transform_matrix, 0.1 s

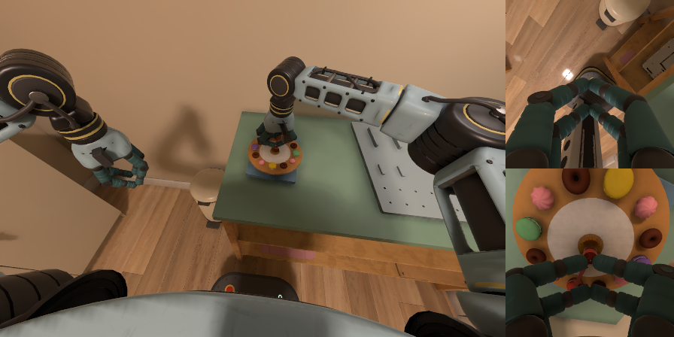R 537 -20 59, 11 2 -99, -25 97 0, 4, tips 19 -10 109, 19 10 109, -19 6 107, -19 -6 107. L 323 316 122, 0 -1 -100, 64 -77 1, 0, tips 18 5 130, 19 -8 131, -19 -7 130, -19 6 130. Base. Camera 127 10 454, 60 6 -80, 11 -99 0
right matrix: -0.962 -0.250 0.107 0.537 -0.249 0.968 0.024 -0.020 -0.110 -0.004 -0.994 0.059; gripper: 0.004; thumb: 0.019 -0.010 0.109; index: 0.019 0.010 0.109; middle: -0.019 0.006 0.107; ring: -0.019 -0.006 0.107
left matrix: 0.768 0.640 0.002 0.323 0.640 -0.768 -0.008 0.316 -0.004 0.007 -1.000 0.122; gripper: 0.000; thumb: 0.018 0.005 0.130; index: 0.019 -0.008 0.131; middle: -0.019 -0.007 0.130; ring: -0.019 0.006 0.130
base: 0.000 0.000 0.000

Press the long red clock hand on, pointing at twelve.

right matrix: -0.953 -0.285 0.105 0.537 -0.284 0.958 0.026 -0.019 -0.109 -0.005 -0.994 0.057; gripper: 0.000; thumb: 0.019 0.000 0.101; index: 0.019 -0.006 0.094; middle: -0.019 -0.007 0.097; ring: -0.019 0.007 0.097
left matrix: 0.768 0.640 0.001 0.323 0.640 -0.768 -0.007 0.316 -0.004 0.006 -1.000 0.122; thumb: 0.018 0.004 0.130; index: 0.019 -0.004 0.129; middle: -0.019 -0.003 0.128; ring: -0.019 0.003 0.129
base: 0.000 0.000 -0.001
